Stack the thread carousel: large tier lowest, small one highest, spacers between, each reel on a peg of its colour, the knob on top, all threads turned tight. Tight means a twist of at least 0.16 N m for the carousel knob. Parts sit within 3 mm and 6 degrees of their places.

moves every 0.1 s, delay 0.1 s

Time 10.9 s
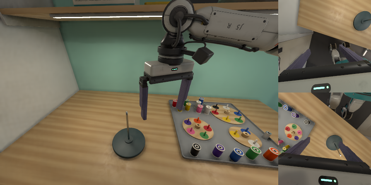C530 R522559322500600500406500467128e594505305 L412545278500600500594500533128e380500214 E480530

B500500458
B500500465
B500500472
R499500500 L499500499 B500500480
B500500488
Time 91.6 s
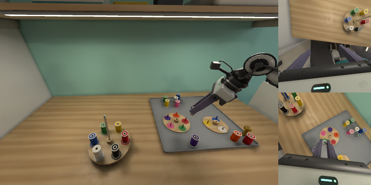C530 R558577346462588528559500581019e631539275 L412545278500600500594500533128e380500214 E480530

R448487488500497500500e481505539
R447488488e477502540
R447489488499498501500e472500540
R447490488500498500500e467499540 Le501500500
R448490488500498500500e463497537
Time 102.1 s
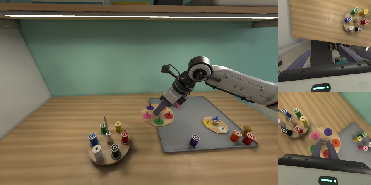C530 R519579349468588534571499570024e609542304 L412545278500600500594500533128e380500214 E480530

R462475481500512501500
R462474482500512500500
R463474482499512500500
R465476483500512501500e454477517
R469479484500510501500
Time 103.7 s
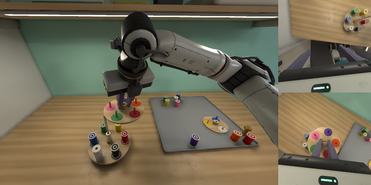C530 R482560333479589542589500545024e563524320 L412545278500600500594500533128e380500214 E480530

R466500491
R476501494
R485503497
R493506499
R498509499
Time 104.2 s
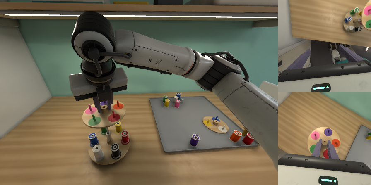C530 R468561330479588542589500545024e552523320 L412545278500600500594500533128e380500214 E480530

R500510500
R500511500
R500517500
R501524500
R501532500
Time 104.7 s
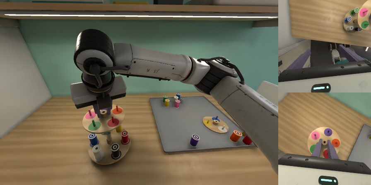C530 R468569330479588542589500545024e553528321 L412545278500600500594500533128e380500214 E480530

R500537500
R500537500
R500532500
R500522500
R500513500500500500515
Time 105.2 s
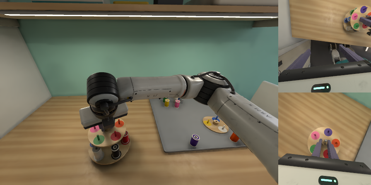C530 R468588330479588542589500545024e554537322 L412545278500600500594500533128e380500214 E480530

hold
R500501500
hold
hold
hold
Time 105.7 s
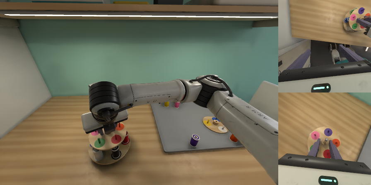C530 R468590330479588542589500545039e554538322 L412545278500600500594500533128e380500214 E480530

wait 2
R502494497
R504487494
R511479488
R520473486
R531476493
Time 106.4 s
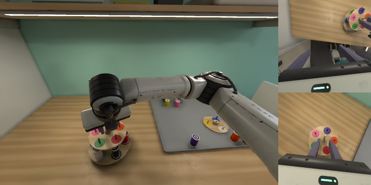C530 R473581325479588542589500545039e557533322 L412545278500600500594500533128e380500214 E480530

R541485505
R544496518
R542504528499501499503e548506493
R539508533e547507490
R538509534500501500500e544508487
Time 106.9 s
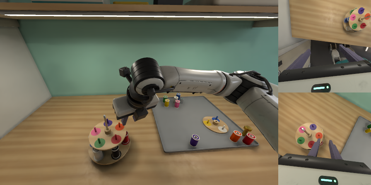C530 R495579336479589542590500545039e582535319 L412545278500600500594500533128e380500214 E480530

R537509535
R537509535
R537509535
R537509535
R537509535500501500500
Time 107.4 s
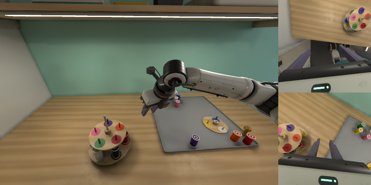C530 R516585355479588542590500544042e602540310 L412545278500600500594500533128e380500214 E480530

R537509535
R537510535501501500500
R537510535
R537509535
R537509535500501500500
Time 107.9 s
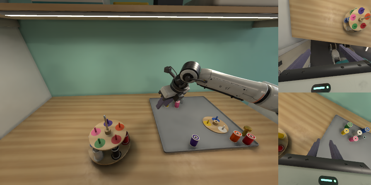C530 R538590375480588542590500543042e611543302 L412545278500600500594500533128e380500214 E480530

R537509535e505499496
R537509535501501499500
R537508535
R536509534
R534509532500501500500
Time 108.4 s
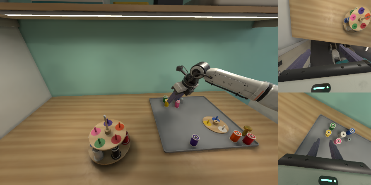C530 R558595394480589542591500542042e611544302 L412545278500600500594500533128e380500214 E480530

R531508529
R522505521501501500500
R513503513
R505502506
hold
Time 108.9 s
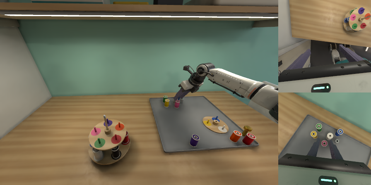C530 R569598404480588542591500541042e608545305 L412545278500600500594500533128e380500214 E480530

R500500500
hold
R500501500
R500506500
R500512500
R500519500
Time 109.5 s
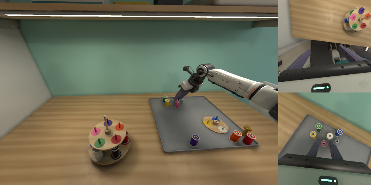C530 R569600404481588543591500541042e608546305 L412545278500600500594500533128e380500214 E480530

R500524500
R500520500
R500512500
hold
R500501500
